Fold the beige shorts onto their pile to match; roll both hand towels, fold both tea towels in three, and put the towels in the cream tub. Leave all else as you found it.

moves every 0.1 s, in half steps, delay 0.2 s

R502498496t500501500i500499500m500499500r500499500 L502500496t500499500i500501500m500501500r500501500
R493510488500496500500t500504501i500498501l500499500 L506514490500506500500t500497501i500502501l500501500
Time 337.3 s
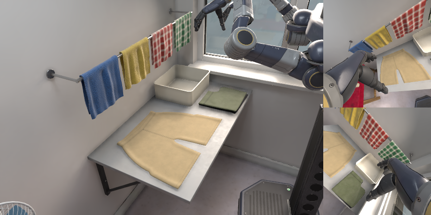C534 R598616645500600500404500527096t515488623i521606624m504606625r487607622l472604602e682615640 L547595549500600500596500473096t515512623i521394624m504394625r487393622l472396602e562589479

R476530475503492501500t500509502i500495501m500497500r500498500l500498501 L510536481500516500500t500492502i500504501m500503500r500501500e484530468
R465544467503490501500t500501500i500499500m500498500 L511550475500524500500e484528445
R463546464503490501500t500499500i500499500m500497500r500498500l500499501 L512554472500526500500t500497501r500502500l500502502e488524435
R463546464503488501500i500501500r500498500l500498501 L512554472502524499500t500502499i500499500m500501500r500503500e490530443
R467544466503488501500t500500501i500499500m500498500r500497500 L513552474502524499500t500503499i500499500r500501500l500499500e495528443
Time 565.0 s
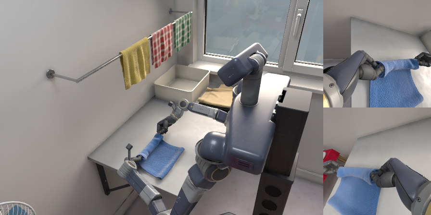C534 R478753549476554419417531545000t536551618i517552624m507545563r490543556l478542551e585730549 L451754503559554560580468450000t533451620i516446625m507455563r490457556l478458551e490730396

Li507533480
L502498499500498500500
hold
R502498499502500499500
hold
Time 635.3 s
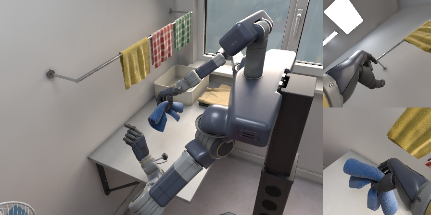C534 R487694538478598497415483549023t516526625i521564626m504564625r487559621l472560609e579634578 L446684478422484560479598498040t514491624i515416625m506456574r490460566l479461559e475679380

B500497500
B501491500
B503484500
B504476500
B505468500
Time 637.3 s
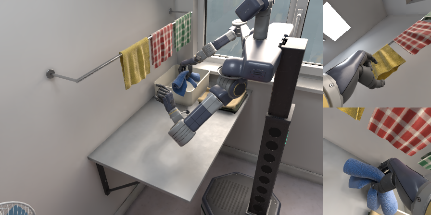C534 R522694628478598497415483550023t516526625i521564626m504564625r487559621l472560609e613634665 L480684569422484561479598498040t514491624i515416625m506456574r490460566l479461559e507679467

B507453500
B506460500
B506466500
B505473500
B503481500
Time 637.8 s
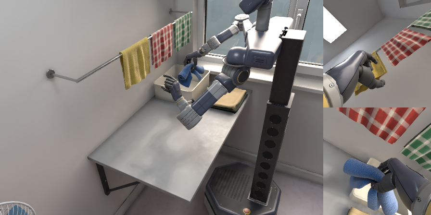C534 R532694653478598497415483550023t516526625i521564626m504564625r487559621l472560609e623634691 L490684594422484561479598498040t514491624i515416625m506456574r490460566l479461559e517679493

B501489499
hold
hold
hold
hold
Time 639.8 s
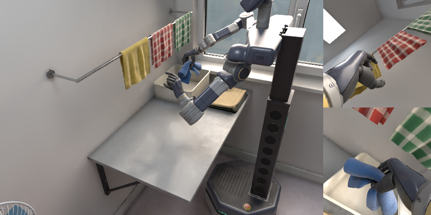C534 R530702680482598498410485540023t516525625i521564626m504564625r487559621l472560609e633633699 L492684600422484561479598498040t514491624i515416625m506456574r490460566l479461559e520679502

R472552528505494501500
R472556523505492501500
R471556522504494500500i500498500
R468554521504494500500
R465552523505496501500m500499500
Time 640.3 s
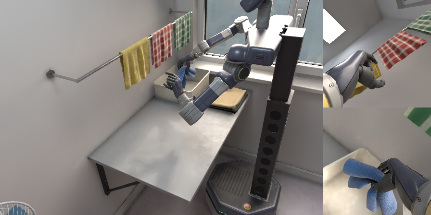C534 R521717688483598500407483533023t516526625i521564626m504564625r487559621l472560609e627641700 L492684600422484561479598498040t514491624i515416625m506456574r490460566l479461559e521679502

R462550522505500504500r500498500l500499500
R460548523t499504499
R461546525502500503500
R464544521504500502500
R467542519504502502500
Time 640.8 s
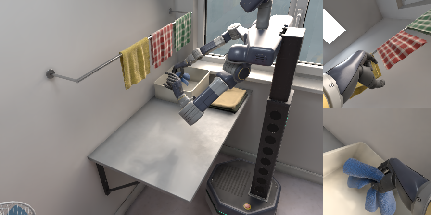C534 R510732695481598503407481530023t516526625i521564626m504563626r487558622l472559609e616651698 L492684600422484561479598498040t514491624i515416625m506456574r490460566l479461559e521679502

R472538516
R478536513501500502500
R481532511
R483530510
R486530508
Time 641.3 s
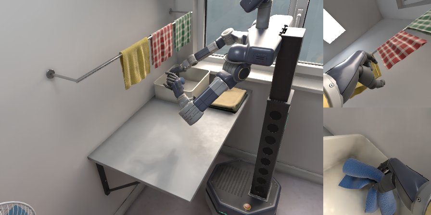C534 R502744700480598505407480530023t516526625i521564626m504563626r487558622l472559609e605658694 L492684600422484561479598498040t514491624i515416625m506456574r490460566l479461559e521679502

R490528506
R493526504
R495522503
R497520502
R498518501
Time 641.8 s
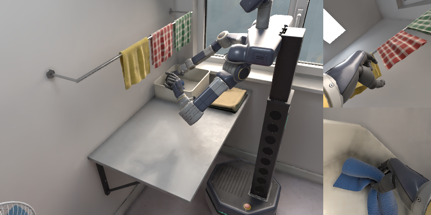C534 R498752702480598505407480531023t516526625i521564626m504563626r487558622l472559609e597661689 L492684600422484561479598498040t514491624i515416625m506456574r490460566l479461559e521679502

R500510500
hold
hold
hold
hold
hold
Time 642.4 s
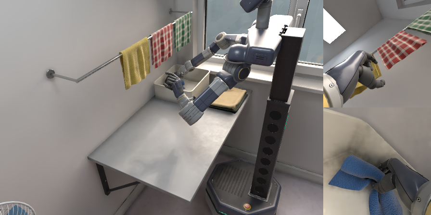C534 R497755703480598505407479531023t516526625i521564626m504563626r487558622l472559609e593663687 L492684600422484561479598498040t514491624i515416625m506456574r490460566l479461559e521679502

R504498495
hold
hold
hold
R505498497
R507498496t499503500i500499500m500500499r500502500l500503500
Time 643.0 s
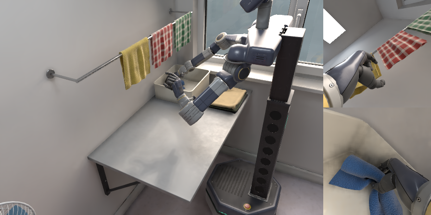C534 R497755703480598505407479531023t516526625i521564626m504563626r487558622l472559609e594663687 L492684600422484561479598498040t514491624i515416625m506456574r490460566l479461559e521679502

R507498496t499498500i500504500m500505500r500509500l500509500
R507498496t499500500m500504500r501509500l500508500
R507498496t500493499i500510499m500510500r501510500l500513500
R505496497t500499499i500504499m500502500r500505500l500506500
R505496497t500491499i500510499m500508500r500510500l500511500
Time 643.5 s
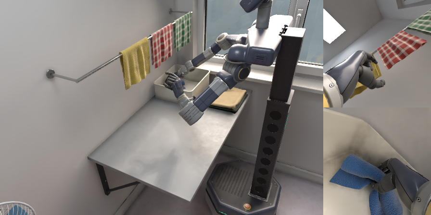C534 R498755703480598505407479531029t515524625i521568626m504568626r487566622l472567609e596664688 L492684600422484561479598498040t514491624i515416625m506456574r490460566l479461559e521679502

R507498496t500497500i500503500m500503500r500505500l500505500
R509498495t500493500i500507500m500508500r500509500l500508500
Rt500497500i500502500m500504499r500504500l500504500
R505498497t500493500i500506500m500507500r500507500l500506500
R507498496t500497500i500502500m500503500r500503500l500503500
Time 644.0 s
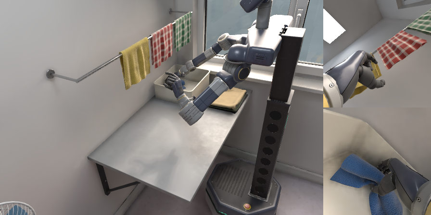C534 R499755702480598505407479530047t515516624i521578625m504578626r487578622l472580610e598665689 L492684600422484561479598498040t514491624i515416625m506456574r490460566l479461559e521679502

R507498496t500494500i500506500m500506500r500507500l501503500
R507498496t500497500i500503500m500503500r500503500l500503500
Rt500493500i500507500m500506500r500507500l500506499
R506496499t500497500i500503500m500503500r500503500l500504500
R508496498t500493500i500506500m500506500r500506500l500506498
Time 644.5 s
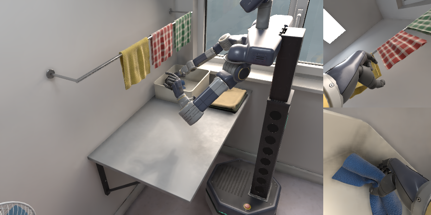C534 R500755702480598505407479531060t515509624i521585625m504585625r487585622l473587609e600666689 L492684600422484561479598498040t514491624i515416625m506456574r490460566l479461559e521679502

Rt500497500i500503500m500503500r500503500l500502499
R504498495t500493500i500506500m500507500r500506499l500506498
R504498495t500497500i500503500m500503500r500503499l499505498
R507498496t500494500i500506500m500506500r500506500l499507497
Rt500497500i500503500m500503500r500503500l499505498
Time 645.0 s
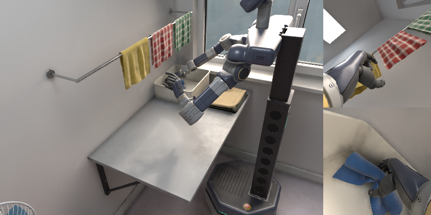C534 R501754702480598505407479531076t515501624i521593625m504593625r487593622l473592608e601667690 L492684600422484561479598498040t514491624i515416625m506456574r490460566l479461559e521679502

R506498499t500494500i500506500m500506500r500506500l500507497
R507498496l499507497
hold
R503498498
hold
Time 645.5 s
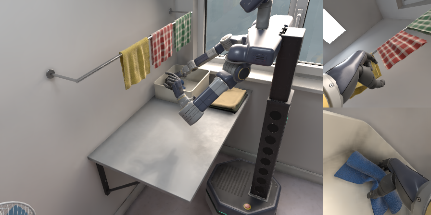C534 R502754701480598505407479530091t515494624i521600625m504599625r487600621l472600605e603667690 L492684600422484561479598498040t514491624i515416625m506456574r490460566l479461559e521679502

hold
R508492493499502498500
R515486489500504496500
R516486488499504494500
R518488487496504493500
R517488486496504493500
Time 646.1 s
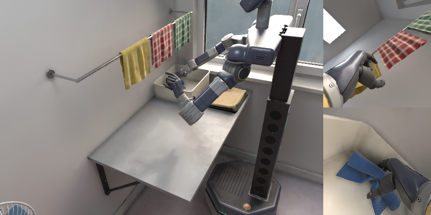C534 R504752700482598505407482532092t515493624i521601625m504600625r487600621l472601604e605667691 L492684600422484561479598498040t514491624i515416625m506456574r490460566l479461559e521679502

R519488485498504492500
R521490485498504492500
R523490484497504490500
R522492482497504490500
R522492482495504491500
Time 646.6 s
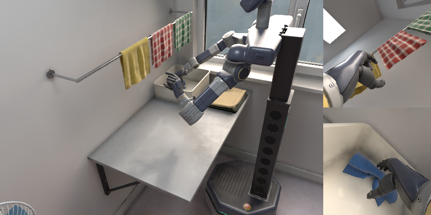C534 R509750696490599502408489537092t515493624i521601625m504600625r487600621l472601604e607663693 L492684600422484561479598498040t514491624i515416625m506456574r490460566l479461559e521679502

R522494482495506491500
R523496484498506492500
R525496483498502492500
R523496484497502495500
R515498489498502497500
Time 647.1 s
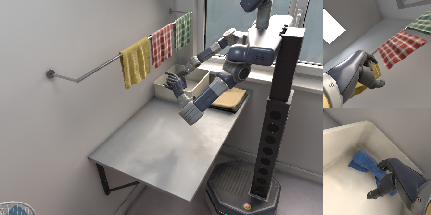C534 R516748692498600499409498541092t515493624i521601625m504600625r487600621l472601604e609659695 L492684600422484561479598498040t514491624i515416625m506456574r490460566l479461559e521679502

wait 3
R502498499
hold
R502498499
R500498500
hold
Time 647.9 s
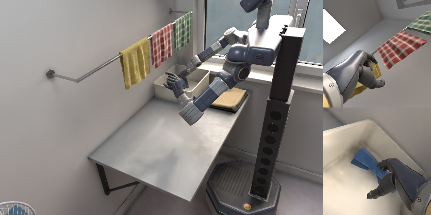C534 R518748690500600498409501542092t515493624i521601625m504600625r487600621l472601604e610658695 L492684600422484561479598498040t514491624i515416625m506456574r490460566l479461559e521679502

hold
hold
R507494496e507506500
R512488493
R516480491
R512470493
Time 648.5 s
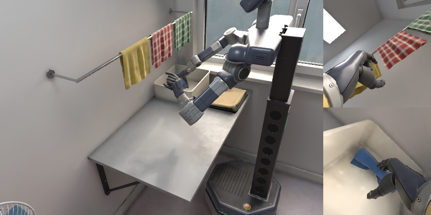C534 R518747690500600498409501542092t515493624i521601625m504600625r487600621l472601604e610659695 L492684600422484561479598498040t514491624i515416625m506456574r490460566l479461559e521679502

R512460493
R514450492
R515446489499500503500
R520444486499502505500
R522438482500502507500
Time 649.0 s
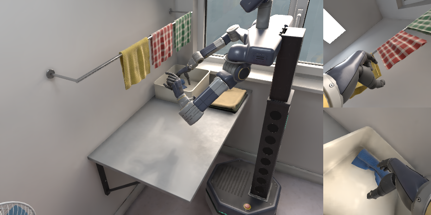C534 R522738688500600498409501542092t515493624i521600625m504600625r487600621l472601604e615653698 L492684600422484561479598498040t514491624i515416625m506456574r490460566l479461559e521679502

R523432480500502507500
R525432476500502507500
R526432473500502507500
R526434473499504505500
R524436474499504505500t500505500i500496500m500496500r500495500l500497502
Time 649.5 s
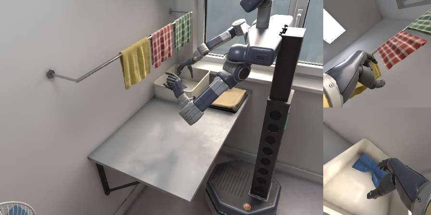C534 R527721684493600498410494544092t515493624i521600625m504600625r487600621l472601604e625645700 L492684600422484561479598498040t514491624i515416625m506456574r490460566l479461559e521679502

R524440474500502507500i500495500m500495500l500496502
R525444472498502508500t500505500i500492500m500495500r500495500l501493503
R524446470498504508500t500505500i500495500m500495500r500495500l501498501
R524448470499504510500t500509500i500492500m500491500r500491500l500495502e523490496
R523450468499504510500t500505500i500495500m500495500r500495500l500492502e524494498
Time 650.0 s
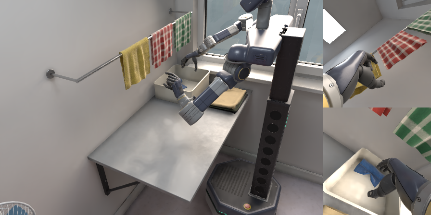C534 R534703676486599497412489546082t515498624i521595625m504595625r487596621l472596606e633637700 L492684600422484561479598498040t514491624i515416625m506456574r490460566l479461559e521679502

R521454469498502508500t500505500i500496500m500495500r500495500l500493502
R514472480t500501500i500499500m500499500r500496500l500496501
Rt500510500i500495500m500497500
Rt500503500i500497500m500497500
Rt501510500i500495500m500496500
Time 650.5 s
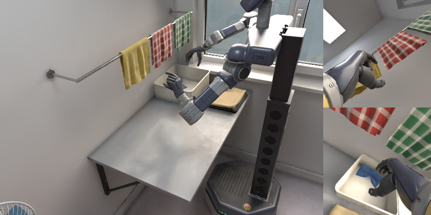C534 R539691669478598497415483549066t515506624i521587625m504587625r487587621l473588609e639633699 L492684600422484561479598498040t514491624i515416625m506456574r490460566l479461559e521679502

Rt500498500i500501500m500499500
Ri500501500
R495510507t500493500i500504500m500502500r500502500l500502500
R481534523502500499500t500496500i500502500m500502500
R471550530501498497500t500496500i500504500m500504500r500504500
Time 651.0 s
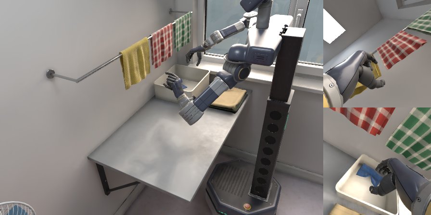C534 R539692669478598496414483549058t515511625i521584626m504584625r487585621l472587609e639633699 L492684600422484561479598498040t514491624i515416625m506456574r490460566l479461559e521679502

R468554537501498495500m500503500l500502499
R466554538502498496500t500496500i500504500m500504500r500504500l500503499
R465554536501498497500
R464554534501498497500t500496500i500503500m500503500r500503500l500505498
R461556536l500503499
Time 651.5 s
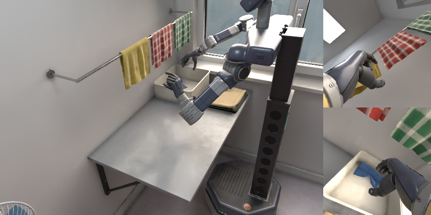C534 R531705678482598497413485548068t515506625i521589626m504589625r487589621l473589609e633640700 L492684601422484561479598498040t514491624i515416625m506456574r490460566l479461559e521679502

R457556541503500501500t500497500i500503500m500503500r500503500l500503499
R453558543505500501500
R453558543t500497500i500503500m500503500r500503500l500503499
R454558540503502501500l500502499
R457554537503502501500t500497500i500503500m500503500r500503500l500503499
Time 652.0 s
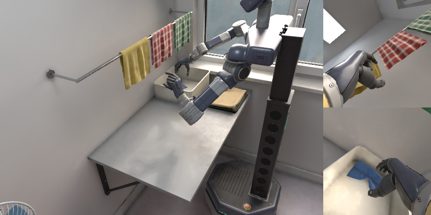C534 R519721689483599499412486546077t515501625i521593626m504593625r487593622l472594607e622648699 L492684600422484561479598498040t514491624i515416625m506456574r490460566l479461559e521679502

R460552530
R464548526504500502500
R465546520t500499500
R472544516
R479540512
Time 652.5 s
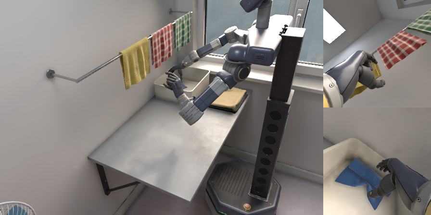C534 R507737699483599501413485546084t515497625i521597626m504596625r487597622l472597606e610657695 L492684600422484561479598498040t514491624i515416625m506456574r490460566l479461559e521679502

R486538508
R493536504
R498534501
R500534500
R502522499499502498500t500503500i500499500m500499500r500498500l500498501
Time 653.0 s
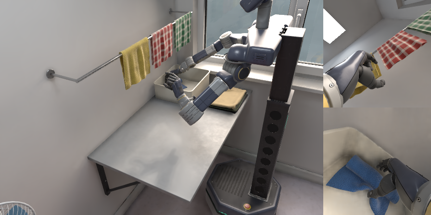C534 R501749702483599501413484546085t515497624i521597626m504596625r487597622l472598606e601664691 L492684600422484561479598498040t514491624i515416625m506456574r490460566l479461559e521679502

R503504498498502497500t501515501i500493501m500496500r500495500l500495502
R504490495498502497500t500504500i500496500r500496500l500497501
R507488492497502495500i500501500m500499500r500495500l500496501
R508488491497502495500t500507500i500496500m500497500r500495500l500497501
R510488490497500495500t500501500i500499500m500497500r500498500l500498501
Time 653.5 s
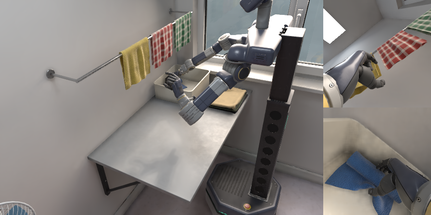C534 R501753702485599500413487547072t515506625i521592626m504593625r487593622l473593607e599665689 L492684600422484561479598498040t514491624i515416625m506456574r490460566l479461559e521679502

R513488490496502493500t500502500i500498500m500495500r500497500l500497501
R512486489495502491500t500499499i500498499m500495500
R515484487494502490500t500501499i500493499m500495500r500495500l500496501
R516486484493502488500t500503500i500497500m500495500
R516488484493502488500t500505500i500495500m500495500r500495500l500495500
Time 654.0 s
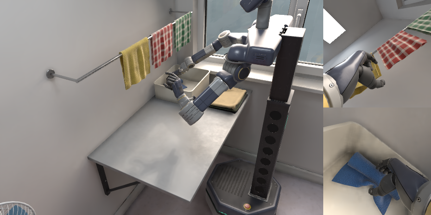C534 R503750700491600497413494549068t515506625i521590626m504588625r487588621l473589609e599660691 L492684600422484561479598498040t514491624i515416625m506456574r490460566l479461559e521679502

R516490484493502488500t500503500i500498500m500499500r500495500l500495500
R517492486493502488500t500512499i500492499m500498499l500496500
R517494486493502488500t500502500i500497500m500496500r500497500l500498500
R517494486493502488500t500504500i500495500m500495500r500495500l500496500
R515494487493502488500t500502500i500495500m500496500r500496500l500496500
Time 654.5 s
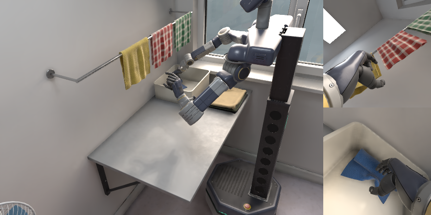C534 R508747696503599490414507551055t515513624i521583625m504583625r487581622l473583609e598656691 L492684600422484561479598498040t514491624i515416625m506456574r490460566l479461559e521679502

R515496487494502490500t500504500i500495500m500495500r500495500l500496500
R515498487494502490500t500504500i500495500m500495500l500496500
R515498487493502488500t500503500i500496500m500495500r500495500l500496500
R515500489491502489500t500504500i500496500m500495500r500496500l500496500
R511500491492502491500i500496500m500495500r500495500l500495500
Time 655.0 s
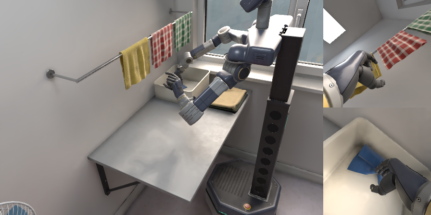C534 R512746692513598484417520552042t515519624i521575625m504575625r487575622l473577609e598654691 L492684600422484561479598498040t514491624i515416625m506456574r490460566l479461559e521679502

R511502491494502490500t500504500i500496500m500495500r500496500l500495500
R513502490494500490500t500504500i500496500m500495500r500495500l500495500
R513502490494500490500t500504500i500496500m500495500r500496500l500496500
R509502492496502493500t500504500i500496500
Rt500504500
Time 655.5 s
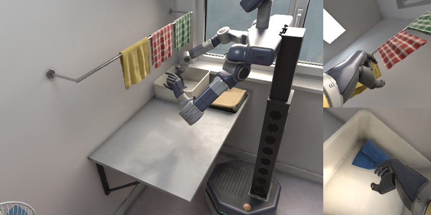C534 R516747689523594477420532551029t515524624i521568625m504568625r487568622l473570609e596655691 L492684600422484561479598498040t514491624i515416625m506456574r490460566l479461559e521679502

Rt500508498i500497499m500498499
Rt501517495i500492498m500495499
Rt500503499i500499500m500499500
Rt500506499i500497500m500499500 L502498499
Rt499491503i500504502m500503501e500508500 Le497504499
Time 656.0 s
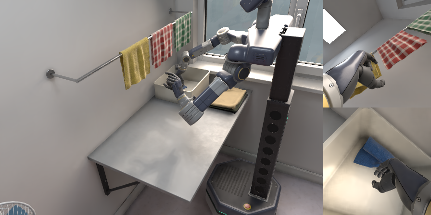C534 R517747688526593475422536551013t516534622i521562624m504563624r487565622l473567609e596655690 L492684600422484561479598498040t514491624i515416625m506456574r490460566l479461559e521679502

R502496499i500503501e501510502 Le496508498
Re502510503 Le497510495
Re502510503 L502496499e496512493
Re502514503 Le495516491
Re503516505 Le495518491
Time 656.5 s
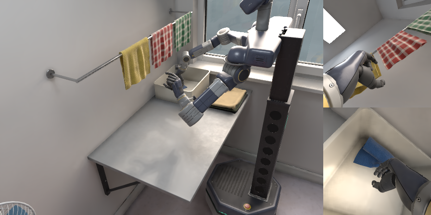C534 R517747688526593475422536551018t515530624i521564625m504564625r487565622l473567609e596656691 L492684600422484561479598498040t514491624i515416625m506456574r490460566l479461559e520680501

Re505516504 Le495518491
Re505518504 Le495520491
Re504520502 Le495522491
Re504520502 Le497522490
Re504518502 Le498520492
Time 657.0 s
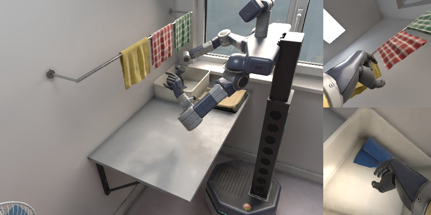C534 R517747688526593475422535551019t515530624i521564625m504564625r487565622l473567609e598660693 L492684600422484561479598498040t514491624i515416625m506456574r490460566l479461559e519685498

Re501516502 Le496520493
Re501518502 Le496520493
Re503518501 L502500499e497518495
R502500499e500514500 Le498514497
Re499512498 Le499510498
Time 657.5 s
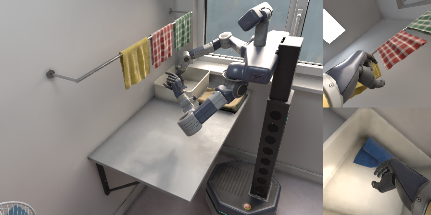C534 R517747688526593475422535551019t515530624i521564625m504564625r487565622l473567609e600665694 L492684600422484561479598498040t514491624i515416625m506456574r490460566l479461559e518691496

Re497510499 Le497508499
hold
hold
hold
hold
